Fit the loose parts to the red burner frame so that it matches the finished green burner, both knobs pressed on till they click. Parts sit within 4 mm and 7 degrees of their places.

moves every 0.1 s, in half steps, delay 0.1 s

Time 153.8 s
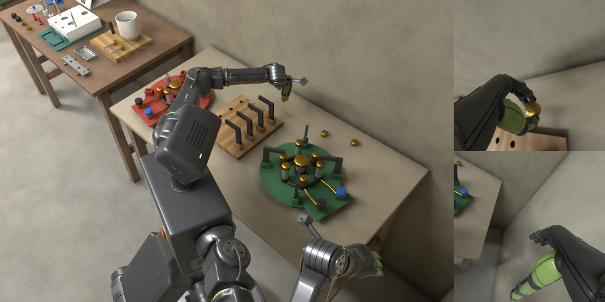C550 R560732351500600500592500540096t515488623i521606624m504606625r487607622l472604602e501715281 L545783569501600500467501406022t515473624i524435625m506436624r490458556l478458551e462733535

L397426534498482501500
L390438539500480500500
L381462543500480500500
L375482545498478501500
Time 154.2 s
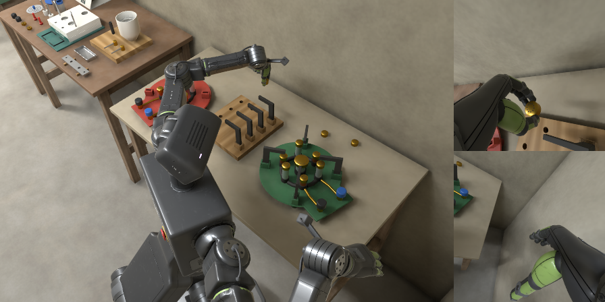C550 R560732351500600500592500540096t515488623i521606624m504606625r487607622l472604602e501715281 L524768578501600501480501402022t515473624i524435625m506436624r490457556l478458551e445727537

L374496543498478501500
L374504543498478501500
L374508543500478500500
L375506545500478500500
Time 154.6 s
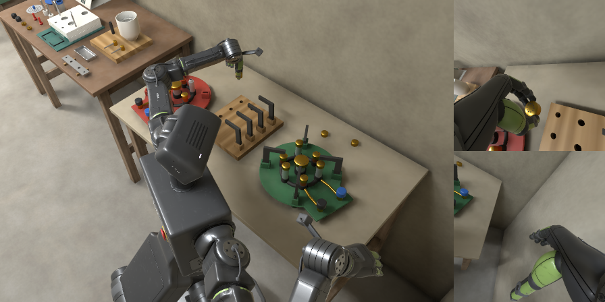C550 R559732351500600500592500540096t515488623i521606624m504606625r487607622l472604602e501715281 L496767588501600500496500400022t515473624i524435625m506436624r490457556l478458551e425728536

L375506545501478502500
L374506543500478503500
L374506543498478501500
L376506543500476500500e449504477
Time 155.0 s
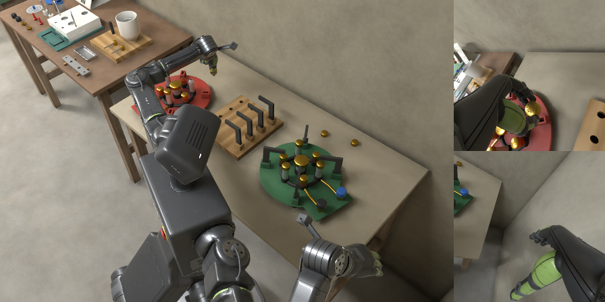C550 R559732351500600500592500540096t515488623i521606624m504606625r487607622l472604602e501715281 L469768598500600500513500401022t515473624i524435625m506436624r490457556l478458551e410728531

L376506543500476500500e457506477
L376508543501478502500e463506479
L375510542501478502500e470504482
L378514542500478500500e478502486
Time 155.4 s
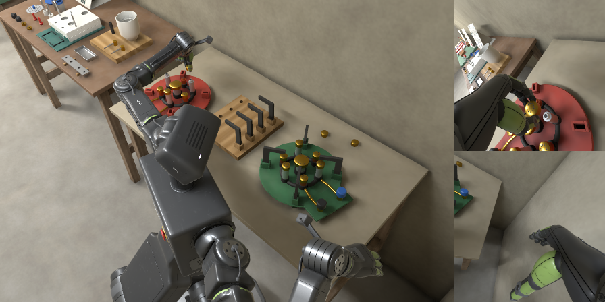C550 R559732351500600500592500540096t515488623i521606624m504606625r487607622l472604602e501715281 L442769608500600500529500404022t515473624i524435625m506436624r490457556l478458551e401729526

L388524540500480500500e487502492
Re497494500 L405536533501484502500e492504496
L435540522501488502500
L465536513
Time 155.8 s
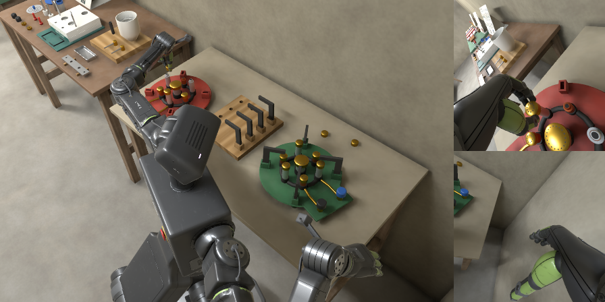C550 R559732351500600500592500540096t515488623i521606624m504606625r487607622l472604602e501715281 L420775616500600499542499409022t515473624i524435625m506436624r490457556l478458551e398730524

L486524505501498502500
L498510501
hold
hold
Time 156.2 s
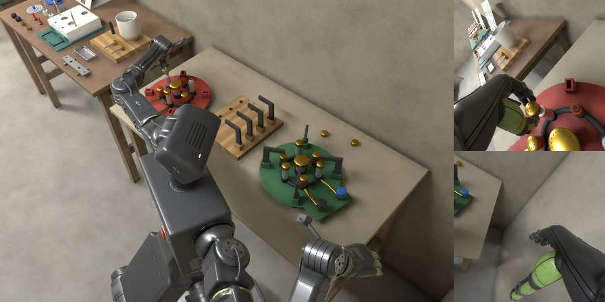C550 R559732351500600500592500540096t515488623i521606624m504606625r487607622l472604602e501715281 L417779617500600500544500410022t515473624i524435625m506436624r490457556l478458551e398730524

L502500499
hold
L503500498
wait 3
L502504499500500497500
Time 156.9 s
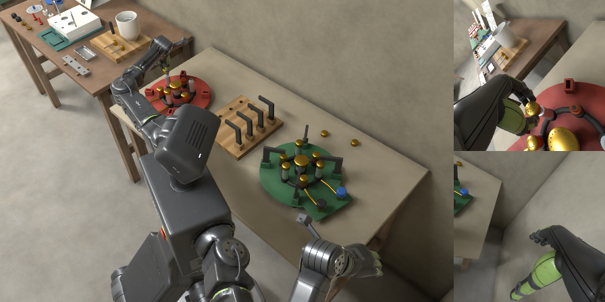C550 R559732351500600500592500540096t515488623i521606624m504606625r487607622l472604602e501715281 L417779617500600500544500410022t515473624i524435625m506436624r490457556l478458551e398730524

L501508502
L498510504500500497500t502478493i498513496m500508497
L500512503500500497500
L500512500
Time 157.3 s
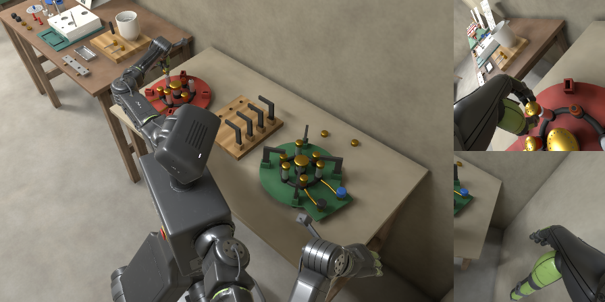C550 R559732351500600500592500540096t515488623i521606624m504606625r487607622l472604602e501715281 L417780618502600500544499410022t515473624i524435625m506436624r490457556l478458551e398730524

L500512500
L500512500502500499500
L503512500
L502512499
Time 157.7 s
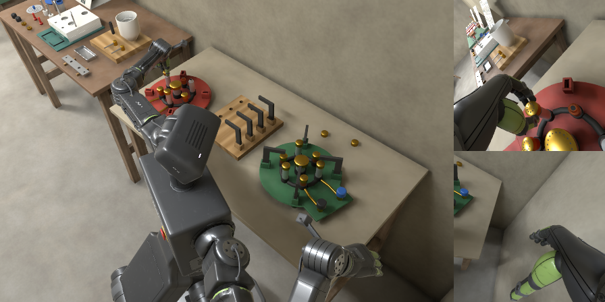C550 R559732351500600500592500540096t515488623i521606624m504606625r487607622l472604602e501715281 L417783618503600501544499410022t514473624i524435625m506436625r490457556l478458551e397730524

L502512499
L500512500
L500512500
L502508499
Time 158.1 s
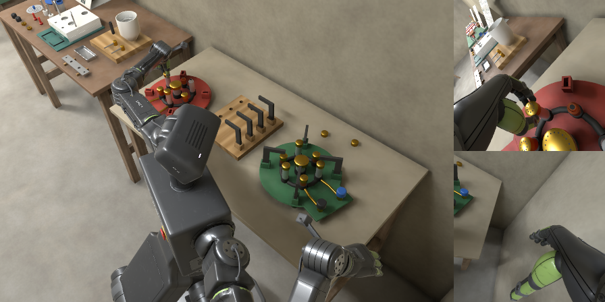C550 R559732351500600500592500540096t515488623i521606624m504606625r487607622l472604602e501715281 L417785618503600501544499410022t514473624i524435625m506436624r490457556l478458551e397730524

L502506499
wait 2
Lt502487497i498508498m500505499
L502502499t500498500i500501500m500501500
Lt500502500i500498500m500498500
Lt500503500i500496500m500496500
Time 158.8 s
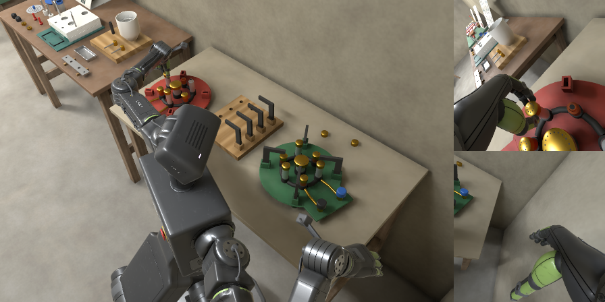C550 R559732351500600500592500540096t515488623i521606624m504606625r487607622l472604602e501715281 L417785618503600501544500410024t514474624i524434626m506435625r490457556l478458551e397730524

Lt500505500i500494500m500494500r500501501l500501501
Lt501505500i500494500m500494500r500501502l500500503
L501500502t501503500i500497500r500502506l500501504
Lr500501504l501502506
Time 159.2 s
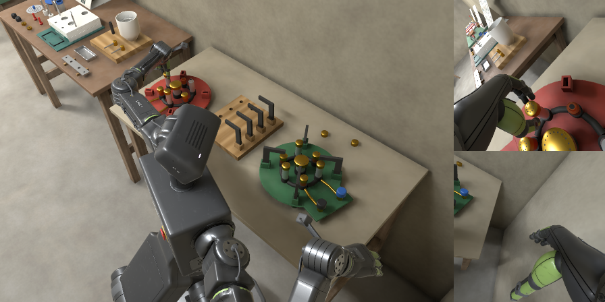C550 R559732351500600500592500540096t515488623i521606624m504606625r487607622l472604602e501715281 L417785618503600501544499410035t515479624i524428626m506429625r490458558l478458553e397730524

hold
L502496499t500499500r500501503l500500502
L502474499l500500502
L503452498i500501500r500500504l501501502
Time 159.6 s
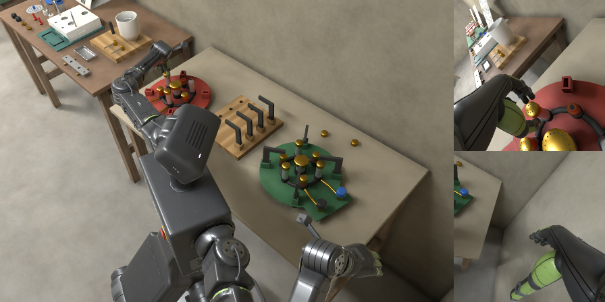C550 R559732351500600500592500540096t515488623i521606624m504606625r487607622l472604602e501715281 L417784618503600501544499410036t515479624i524428626m506428625r490460563l478460558e398730524

L514442492500504500500r500500502
L533442484498508501500r500500502
L567452470498516501500
L599462457501526502500
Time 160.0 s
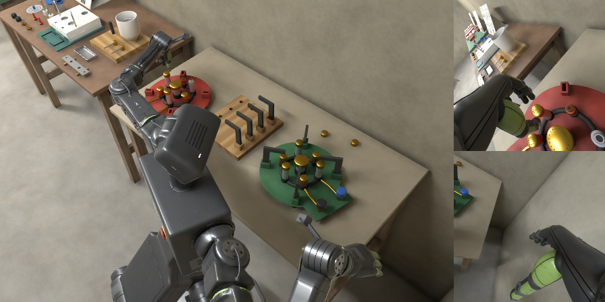C550 R559732351500600500592500540096t515488623i521606624m504606625r487607622l472604602e501715281 L422772615503600500540499408035t515478624i524429625m506428625r490460566l479461560e397729523

L613476449501530502500
L617488447500530500500e511504505
L621496446497532500500e515506511
L621498446497532500500
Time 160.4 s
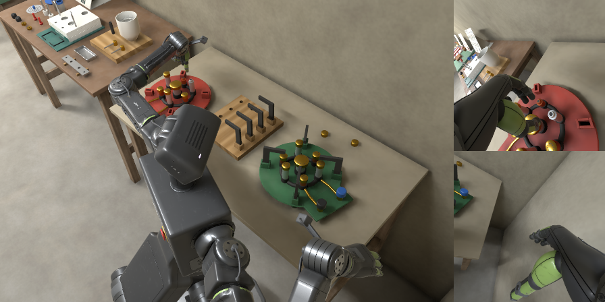C550 R559732351500600500592500540096t515488623i521606624m504606625r487607622l472604602e501715281 L446767604502600501519500402035t515478624i524429625m506428625r490460566l479461560e397729523

L621498446500532500500
L620498447500530500500
L621498446500532500500
L620498447500532500500
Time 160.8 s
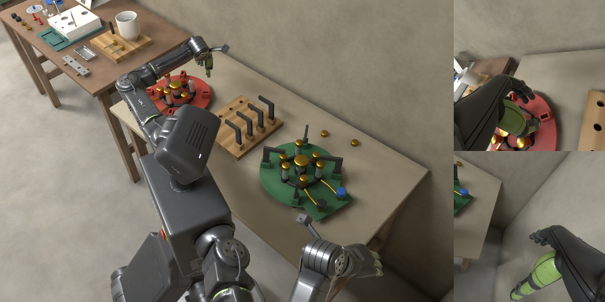C550 R559732351500600500592500540096t515488623i521606624m504606625r487607622l472604602e501715281 L471766592502600500496500400035t515478624i524429625m506428625r490460566l479461560e402729527

L620498447500532500500
L618498446500530500500
L618498446500530500500
L621498446499532498500
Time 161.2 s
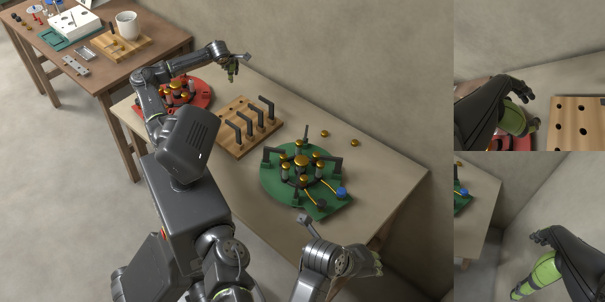C550 R559732351500600500592500540096t515488623i521606624m504606625r487607622l472604602e501715281 L496765580501600500473500404035t515478624i524429625m506428625r490460566l479461560e414728532

L620498447499532498500e580494519
L618498446500532500500e581488514
L617500447500530500500
L617504447500530500500
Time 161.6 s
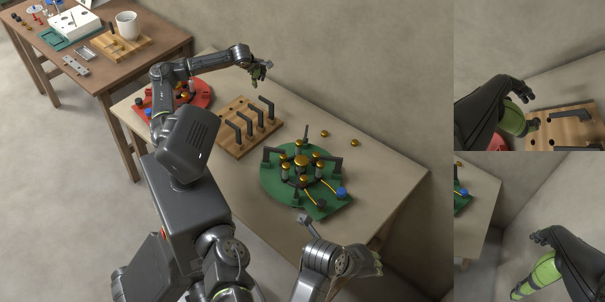C550 R559732351500600500592500540096t515488623i521606624m504606625r487607622l472604602e501715281 L522764568501600499451500413035t515478624i524429625m506428625r490460566l479461560e431727537

L617514447500530500500
L615524448502530499500
L612538450502530499500
L609550453502530499500
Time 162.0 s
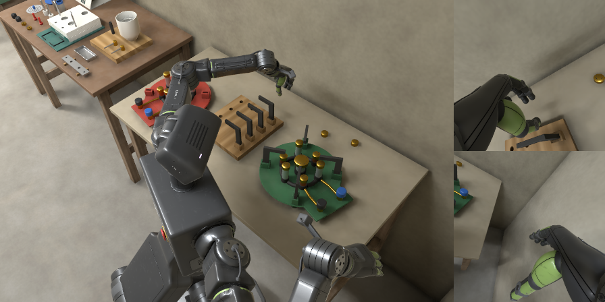C550 R560732351500600500592500540096t515488623i521606624m504606625r487607622l472604602e501715281 L547768556500600499432499426035t515478624i524429625m506428625r490460566l479461560e451727537

L604560453502528499500e585514482
L602566454502526499500
L596572456502524499500
L590580458502524499500
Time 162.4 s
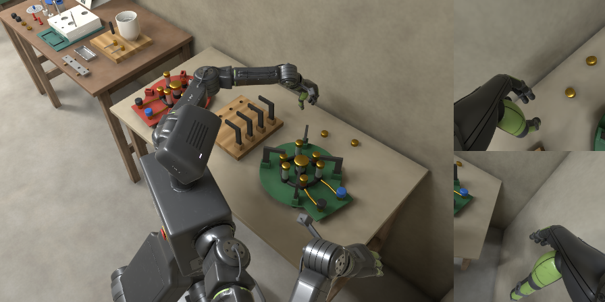C550 R560732351500600500592500540096t515488623i521606624m504606625r487607622l472604602e501715281 L570781545500600500419499442035t515478624i524429625m506428625r490460566l479461560e470730532

L579578466502522499500
L565574474500518497500
L542562483500510497500
L521548492502504499500
